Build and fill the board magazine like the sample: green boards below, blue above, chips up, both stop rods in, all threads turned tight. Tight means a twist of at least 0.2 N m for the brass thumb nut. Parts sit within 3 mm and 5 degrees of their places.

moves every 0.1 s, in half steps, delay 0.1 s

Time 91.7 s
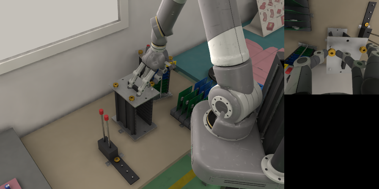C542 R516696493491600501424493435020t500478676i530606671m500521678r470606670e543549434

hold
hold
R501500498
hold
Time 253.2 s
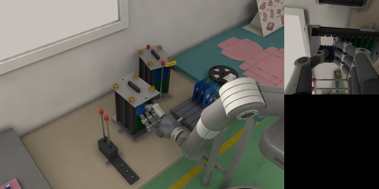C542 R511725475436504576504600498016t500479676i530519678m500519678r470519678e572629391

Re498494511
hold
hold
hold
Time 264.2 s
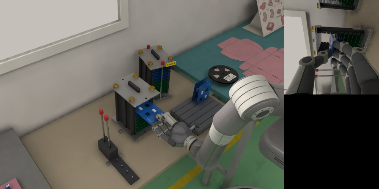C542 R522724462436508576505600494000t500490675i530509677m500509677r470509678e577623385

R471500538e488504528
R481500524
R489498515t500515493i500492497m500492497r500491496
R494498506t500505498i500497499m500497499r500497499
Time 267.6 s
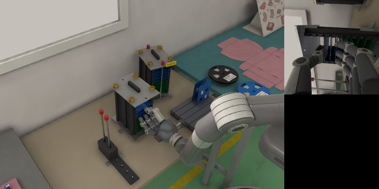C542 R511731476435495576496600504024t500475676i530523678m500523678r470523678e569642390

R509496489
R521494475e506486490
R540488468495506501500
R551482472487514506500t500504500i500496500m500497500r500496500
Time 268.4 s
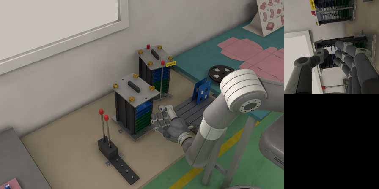C542 R528723473455508589483597484017t500479676i530519678m500519678r470518678e573625394

R562454548456556523500t500508497i500496499m500496499r500496499
R561460550458558524500t500502500i500499500m500499500r500498500
R560464551460560525500t500507498i500496499m500496499r500495499
R558466552463560524500t500499501i500500501m500500501r500499500
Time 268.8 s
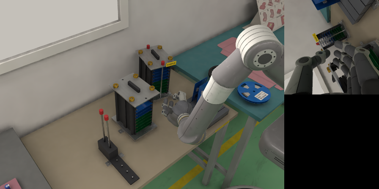C542 R542714484491533594455583467009t500484675i530516678m500517677r470515678e583602414

R557470554465562524500t500498501r500501500
R557474554467562525500m500500501
R556480556469562526500
R556484556470564527500
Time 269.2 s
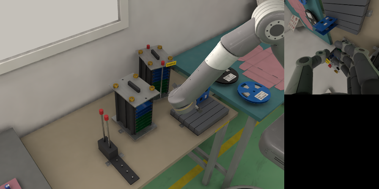C542 R556709494523557579427564475010t500483675i530516678m500516678r470515678e595590430

R553488556471564529500
R553494556475562532500
R555496557477562531500
R553500556478562534500
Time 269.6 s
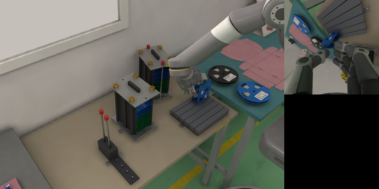C542 R568708506539577550410543504010t500483675i530516678m500516678r470515678e606585443

R550504557479562536500
R551508555480560539500
R549514554481556540500
R548518553482556543500
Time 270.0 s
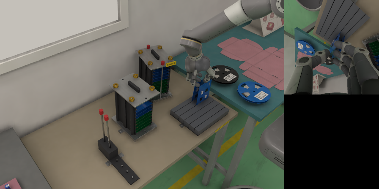C542 R579709517531593520411521542010t500483675i530516678m500516678r470515678e617583455

R547520551484554544500
R546520548487550541500
R534526534492536530500
R519528518494522518500
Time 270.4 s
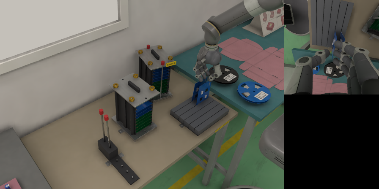C542 R588714528505600502431502572010t500483675i530516678m500516678r470516678e630582465

R506524506
R502516501499502502500
R501508498
R500504500
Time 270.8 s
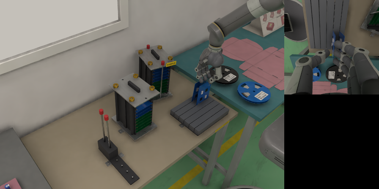C542 R589718529500600500436500577010t500483675i530516678m500516678r470516678e632584469

hold
hold
R494512506
R490524513
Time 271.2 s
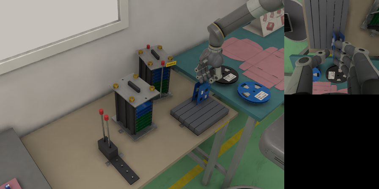C542 R589719529500600500436500576010t500483675i530516678m500516678r470516678e632584469

R491528511
R496524502
R501518498502500501500
R501516498
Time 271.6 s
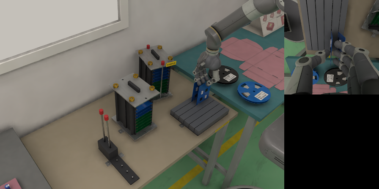C542 R588725531500600500436500576010t500483675i530516678m500516678r470516678e630587473

R500512500
R499510502m500502500r500502501
R499510502t500504500i500496500m500495500r500497501
Ri500496500m500496500
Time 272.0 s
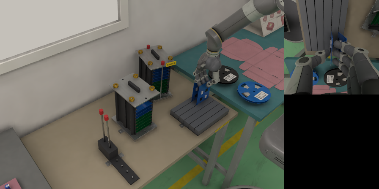C542 R588726531499600501436499577008t500483675i530514678m500514678r470514677e630587473

Ri500496500m500496500r500497500
Rt500504500i500496500m500496500r500496500
Rt500499500i500496500m500496500r500496500
Rt500499500i500501500m500501500r500501500
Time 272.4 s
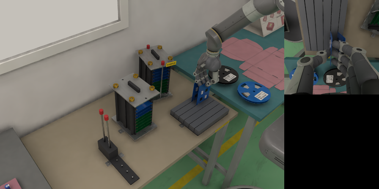C542 R588726531499600501436498576000t500486676i530509678m500509678r470509678e630587473

Rt500508497i500498499m500498499r500499499
Rt500517492i500494497m500494497r500495497
Rt500522489i500490495m500490495r500491496
Rm500490495
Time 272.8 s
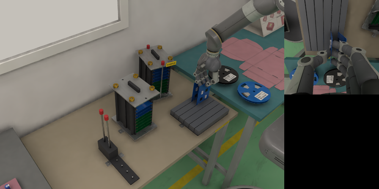C542 R588726531499600501436499577000t500488675i530508677m500508677r470508677e630588473

Ri500490496m500490496
R499496502
R499484502t500519491
R498468496499498497500
R497452485501492494500e512478472
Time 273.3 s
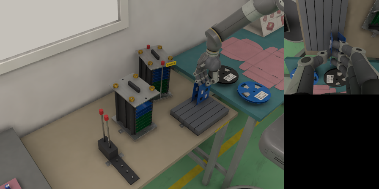C542 R588725531500600501436499577000t500489674i530508677m500508677r470508677e630587473

R493450461505480487500
R488460430511464474500
R481472406514450464500
R478478395517444459500
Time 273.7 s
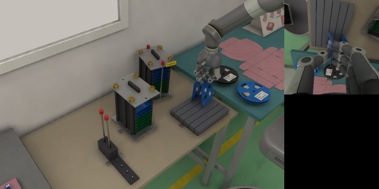C542 R587715523510599506425503566000t500489675i530508677m500508677r470508677e629581463

R479480393518442457500
R478482395520440458500
R474486397520440461500i500489495m500489495r500491496
R472490401521440464500
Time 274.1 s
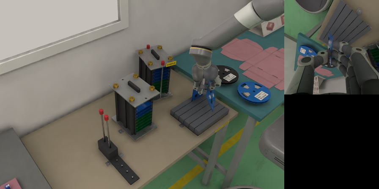C542 R582711500531591529407523529000t500489675i530508677m500508677r470508677e621578446

R470492404521438464500
R469494410522438466500
R469498415523438469500
R468500421524438470500
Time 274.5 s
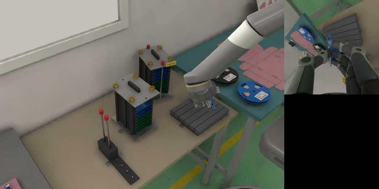C542 R576708480532575558411546491000t500489675i530508677m500508677r470508677e614578433

R463504425526438471500
R460508430530438473500
R458510436531438474500
R457512443530440476500
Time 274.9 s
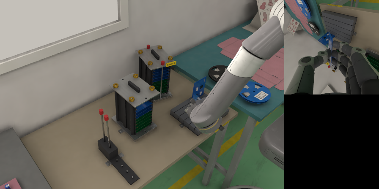C542 R567708464512555583435568465000t500489675i530508677m500508677r470508677e603583420

R454516448533440475500
R450520455535440476500
R447522460537442476500
R445526468540444475500
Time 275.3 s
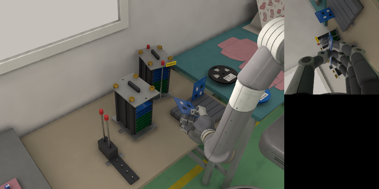C542 R556711452479533592468586461000t500489675i530508677m500508677r470508677e593593404

R442528476541446478500
R440528479543448479500
R448524490535456483500
R459518504522470490500
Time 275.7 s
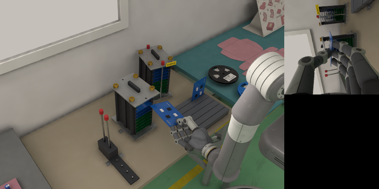C542 R542717445447512584497599484000t500489675i530508677m500508677r470508677e585609386

R473510514511486493500
R484504516
R491502511
hold
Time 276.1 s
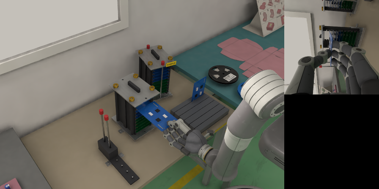C542 R535719447436507576505600495000t500489675i530508677m500508677r470508677e583616381

hold
hold
hold
R500500507499498502500
R498500511
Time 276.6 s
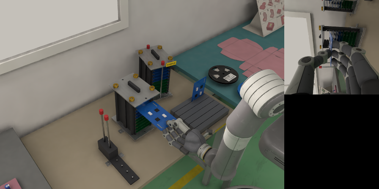C542 R534719447436507576505600495000t500489675i530508677m500508677r470508677e582616382

R496500511498500499500
R493500508
R493500508500500500500
R494500510
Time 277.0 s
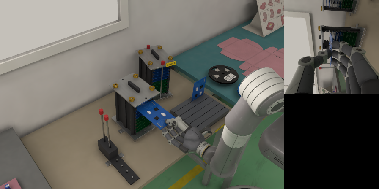C542 R533719449435508576505600493000t500489675i530508677m500508677r470508677e582616383

R494500510e495500513
R493498508
Rt500517492i500489495m500488495
hold
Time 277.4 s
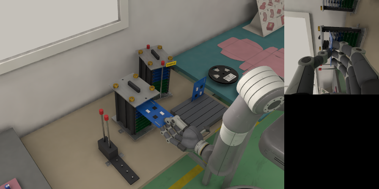C542 R532719451435508576505600494000t500489675i530508677m500508677r470508677e581616385

hold
R494500510
R484500519
R475500532
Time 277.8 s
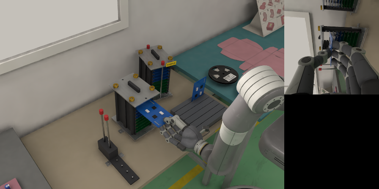C542 R531719452435508576505600494000t500489675i530508677m500508677r470508677e581616386

R466500543
R458500552
R454500554
R460500548
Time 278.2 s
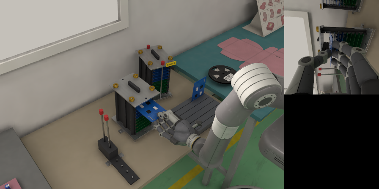C542 R524719461435508576505600494000t500489675i530508677m500508677r470508677e578617391

R469500537
R481498524
R490498513t500513494i500491496m500491496r500494498
R496498507t500505498i500497499m500497499r500498499
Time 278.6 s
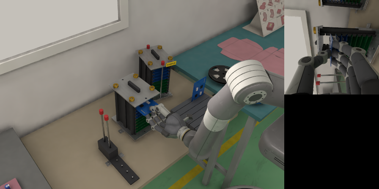C542 R516720469435508576505600494000t500489675i530508677m500508677r470508677e576618396

Rt500499500i500501500m500501500r500501500
Rt500498500i500502500m500502500r500502500
Rt500497500i500503500m500503500r500503500
Rt500496500i500504500m500504500r500504500
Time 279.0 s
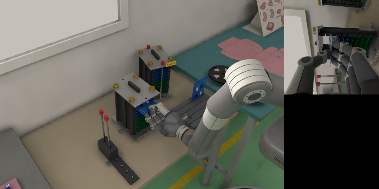C542 R516719470435508576505600494000t500487675i530510678m500510678r470510677e576618397

Rt500488500i500512500m500512500r500511500
Rt500490500
Rr500508500
Rt500496501r500504501
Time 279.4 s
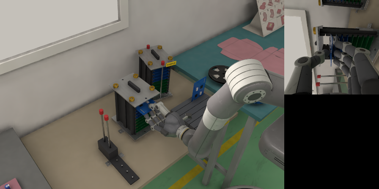C542 R516719470435508576505600494017t500478675i530519678m500519678r470519677e576618397

hold
Rm500501500
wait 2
R509500489
R518502478
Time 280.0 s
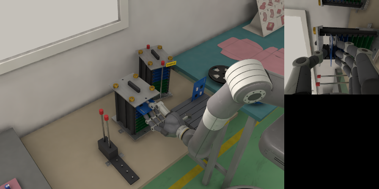C542 R516719470435508576505600494025t500475676i530522678m500523678r470523678e576618397

R522504474503500502500
R520512477506500506500
R510526487513500510500
R499534497517500515500
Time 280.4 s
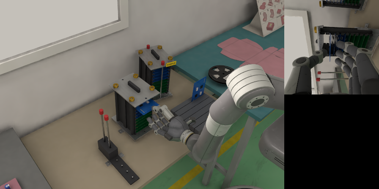C542 R520721465435505576503600496025t500475676i530522678m500523678r470523678e576621392

R490528508e477566491
R484512519505500503500
R477502531
R473502535
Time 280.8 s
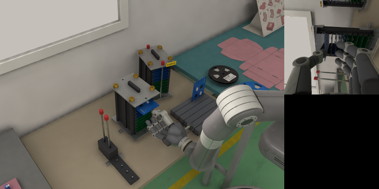C542 R518726467435494576496600504025t500475676i530522678m500523678r470523678e571634389

R472502532498500499500
R477500528e496504511
R483498520e499506497
R489498510e501506491
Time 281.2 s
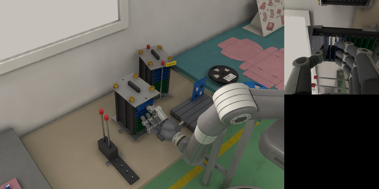C542 R513726474435494576496600504025t500475676i530522678m500523678r470523678e569636393

R494498506
R497500505
hold
hold
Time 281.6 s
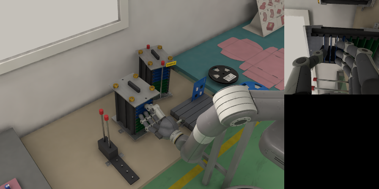C542 R511726476435495576497600504025t500475676i530522678m500523678r470523678e569637392

hold
R512498488
R523496476499502502500
R539488469495506504500
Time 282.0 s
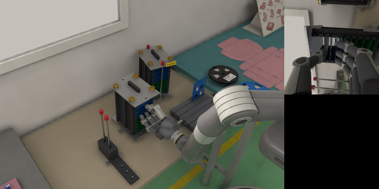C542 R512726474435495576497600504025t500475676i530522678m500523678r470523678e570636391

R550482474488514505500t500505500i500497500m500496500r500496500
R557470501475530511500t500506500i500496500r500495500
R561462531464546518500t500506500m500496500r500495500
R563458551458552520500t500504500i500496500m500496500r500496500
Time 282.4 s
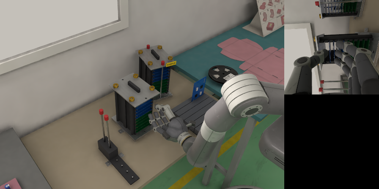C542 R524721472449502586490599491018t500479676i530520678m500520678r470519678e573626391

R563456555456556520500t500503499i500499500m500499500r500498500
R561458554456558523500t500508497i500497499m500496499r500496499
R560462556461560523500t500502499i500500501m500499500r500499500
R558468559464560523500t500505498i500498499m500498499r500497499
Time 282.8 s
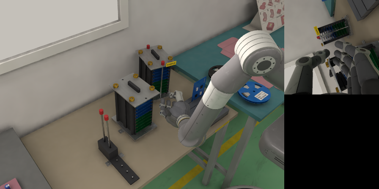C542 R539713483485526595465589470009t500484675i530517677m500517677r470516678e582604410

R555472560465562524500t500497502i500499501m500500501r500501501
R555476560469564526500t500497501r500501500
R553478561469564526500
R550482561470564527500
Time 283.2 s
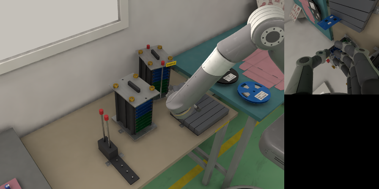C542 R552708496521549585436572473010t500483675i530516678m500517678r470516678e592593426

R550488561474564529500
R549494563477564531500e537490572
R547496562479564532500
R548500560480562535500
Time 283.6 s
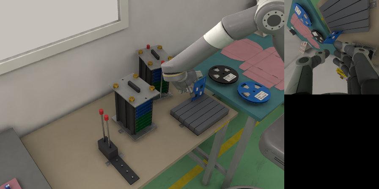C542 R563706508542571557414552499011t500482676i530516678m500516678r470516678e600589442

R546504559482560536500
R545508558481558537500
R542512559481558540500
R543516557483556545500
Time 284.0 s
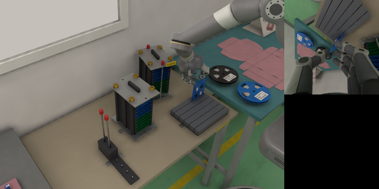C542 R573708521539588526411529534011t500482676i530516678m500516678r470516678e609588455

R542520555484554546500
R540522554486552548500
R536526549488548544500
R528528535491536532500
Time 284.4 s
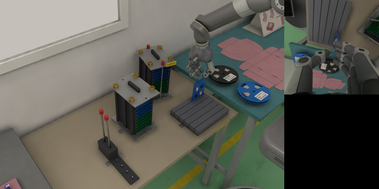C542 R581712532512599504426506567011t500482676i530516678m500516678r470516678e623586467

R517530519495520520500
R505524507498508511500
R502516501
R501510498
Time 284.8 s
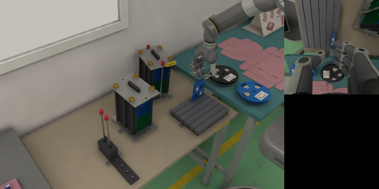C542 R584718536499600500436499577011t500482676i530516678m500516678r470516678e630587473

hold
hold
hold
R493510505499500497500
R487522511
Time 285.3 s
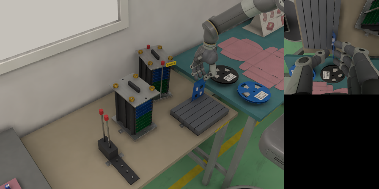C542 R584719536499600500436499576011t500482676i530516678m500516678r470516678e630588474

R489528510
R498524503
R501518498
R501516498
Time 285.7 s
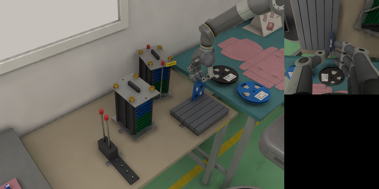C542 R582724538501600500436501576011t500482676i530516678m500516678r470516678e627592477

R500512500
R500506500
R500502500
hold
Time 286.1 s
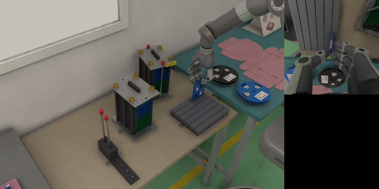C542 R582727538500600500436501577011t500482676i530516678m500516678r470516678e626593478

hold
Rt500504501i500494500m500494500r500496501
hold
Rt500505500i500494500m500494500r500495500
Rt500506500i500494500m500494500r500494500
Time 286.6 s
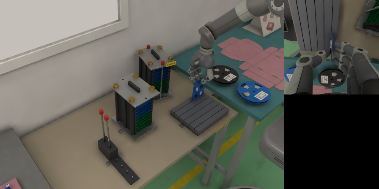C542 R582727538500600500436500576005t500484676i530512679m500513679r470514679e626593478

Rt500506500r500494500
Rt500508497i500495498m500496498r500496498
Rt500516492i500492496m500492496r500493496
Rt500522487i500488493m500489493r500490494
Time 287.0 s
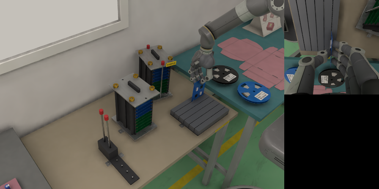C542 R582727538500600500436500577000t500488677i530509679m500509679r470509679e626593478

Rm500489494
R500492500t500521489i500486494m500487495r500489496
R500478500
R500462493501498498500
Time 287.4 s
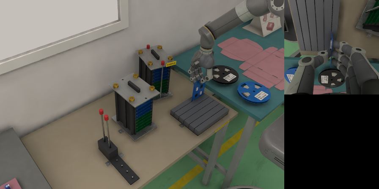C542 R582726538500600500436500577000t500489675i530508678m500509678r470509677e626592478

R498448483503494495500
R496444456509482489500
R491448421517468480500
R485454394522458471500
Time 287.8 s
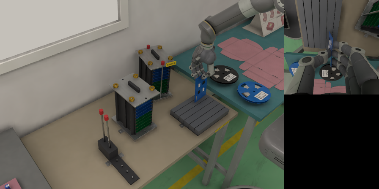C542 R582716533504600504431500572000t500489675i530508678m500508678r470508678e627586470

R485456383524452467500
R486460381525450466500
R485462383527450465500
R480468387529450466500
